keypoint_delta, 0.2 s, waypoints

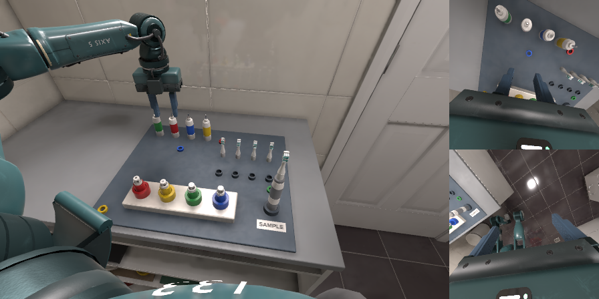R 413 144 107, 0 100 0, 88 0 -48, 110. L -168 318 512, 1 100 0, 100 -1 -1, 41. Base. Head 29 42. Camera 485, 0 67 74, 100 0 0

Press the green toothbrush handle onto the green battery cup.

R500500500 L441510579498500504498500500 B500500500 E495500
